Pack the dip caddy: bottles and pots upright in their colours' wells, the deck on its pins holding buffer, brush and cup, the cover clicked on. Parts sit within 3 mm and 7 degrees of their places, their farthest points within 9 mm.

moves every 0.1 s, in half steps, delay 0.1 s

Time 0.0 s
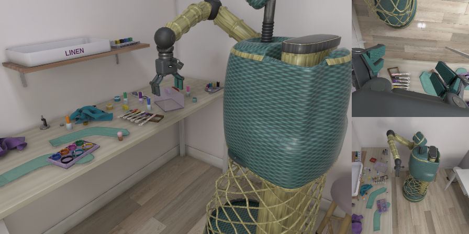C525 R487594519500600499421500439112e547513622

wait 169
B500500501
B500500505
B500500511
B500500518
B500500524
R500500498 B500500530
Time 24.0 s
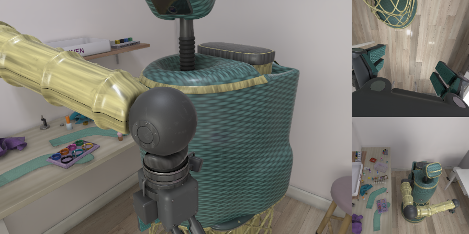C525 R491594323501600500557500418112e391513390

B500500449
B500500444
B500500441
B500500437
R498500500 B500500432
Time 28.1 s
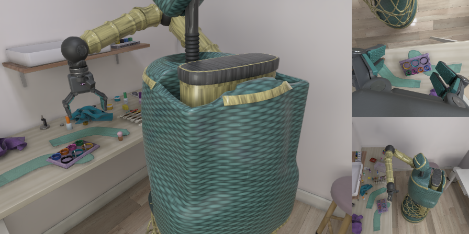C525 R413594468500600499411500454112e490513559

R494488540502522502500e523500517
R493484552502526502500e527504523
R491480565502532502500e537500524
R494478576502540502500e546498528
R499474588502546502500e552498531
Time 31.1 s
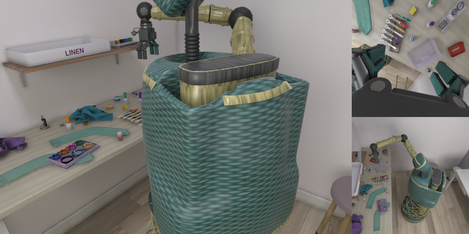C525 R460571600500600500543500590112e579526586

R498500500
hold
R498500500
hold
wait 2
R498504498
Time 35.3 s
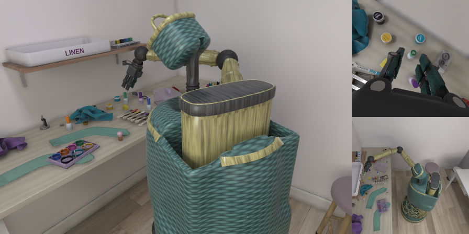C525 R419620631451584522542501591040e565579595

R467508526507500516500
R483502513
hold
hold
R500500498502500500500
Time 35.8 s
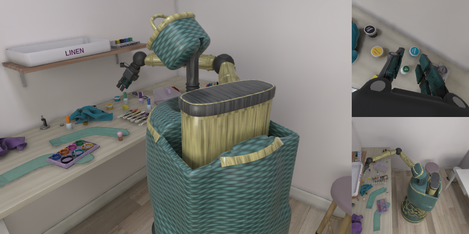C525 R411622638442577526542501591040e562584596

hold
hold
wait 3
R502498500
hold
hold
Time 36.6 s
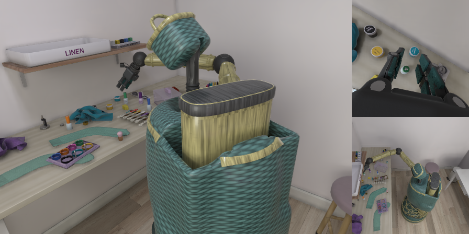C525 R411622638442577527542500591040e562584596

hold
R496516498
R494534496
R494546498
R498548498
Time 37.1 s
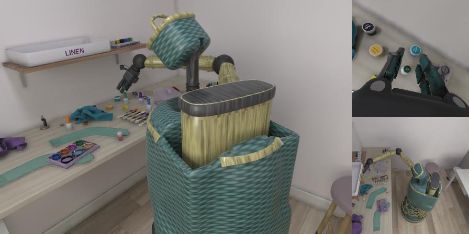C525 R410629637442577527542500591040e562586597

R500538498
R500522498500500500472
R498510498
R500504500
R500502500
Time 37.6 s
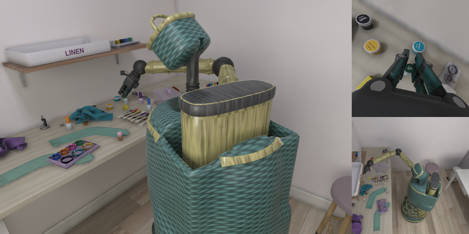C525 R410634637442577527542500591017e562588597

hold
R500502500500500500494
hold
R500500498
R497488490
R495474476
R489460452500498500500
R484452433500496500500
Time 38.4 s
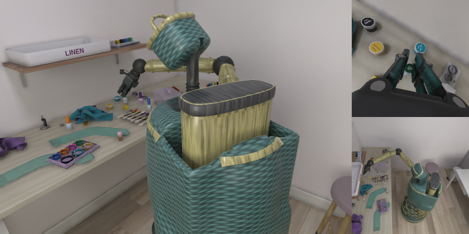C525 R409631634441577527542500591018e562587597

R480458415500496500500
R479466405500496500504
R479476401500496500500e486476493
R479480399500496500500
R477488399500494500500
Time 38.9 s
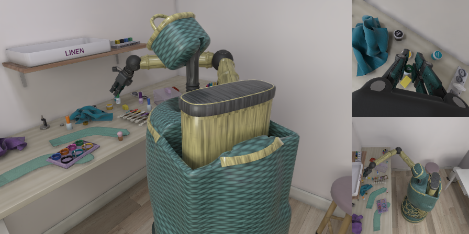C525 R404621609440576525538500592018e559578594

R477490399
R479492399498496500500
R479494399498494498500
R477496399500494498500
R477496397500496500500e459478488
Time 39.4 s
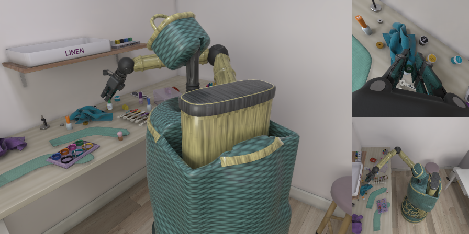C525 R397619578439577522534500594017e550569591

R479498397500496500500e457484490
R479500399500494500500e455482486
R477500399498494500500
R477500397498496500500
R477502397500496500500
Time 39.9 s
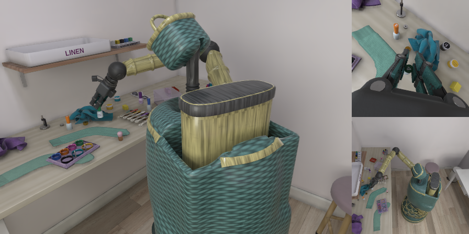C525 R392619553439576519530500595017e540564587

R477504397500494500500
R479504399
R479506399500496500500e437484475
R479508399500494500500
R479512399
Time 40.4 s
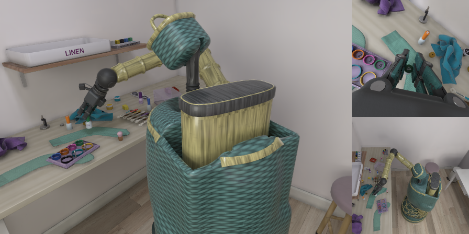C525 R386620524438576517526500596017e523557580

R479516405500496500500
R482518417500496500500
R487522441
R492522464498498500500
R497514484
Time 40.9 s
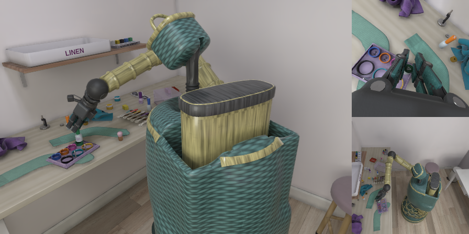C525 R381625503438577515524500597017e506554572

hold
hold
hold
R495508510
R491514518
R493522516
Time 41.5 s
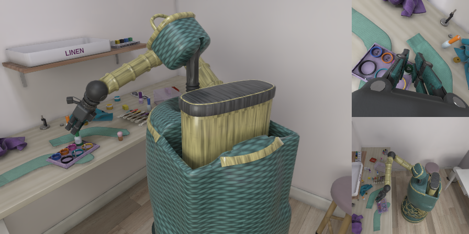C525 R381626502437577514523501597018e505555572

R497530510
R498536506504500500500
R498536504
R496528504
hold
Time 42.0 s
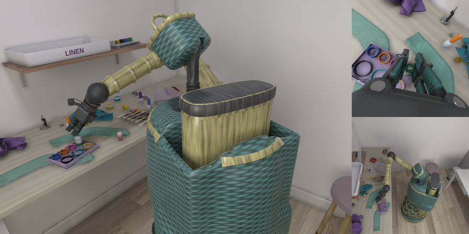C525 R380630504437576513523502597018e505558573

hold
R498496504502500498504
R498480504
R498478500502500500500
hold
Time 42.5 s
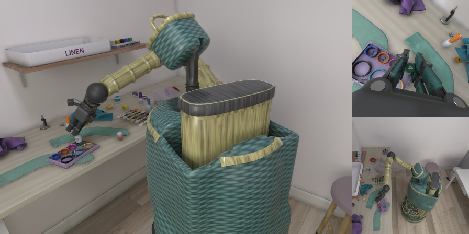C525 R380628504437577514523501597017e505556572

hold
hold
hold
R500498500
hold
hold
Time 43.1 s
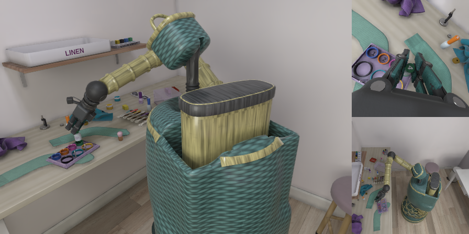C525 R380627504437577514523500597017e505556572

hold
R502488500
R502480500
R502490500500498500500
R502506500
R502510500
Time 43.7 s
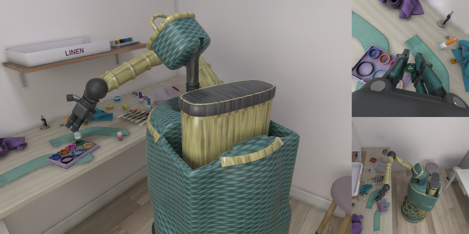C525 R380625504437577514522500597017e506555572

hold
hold
hold
R498510500
R496520498e490516505
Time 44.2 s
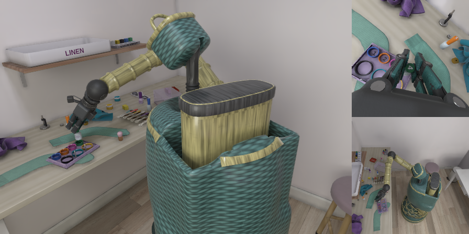C525 R380626504437577514522500598017e506555572

R496522498
R500520500
R500516500
R500516500
hold
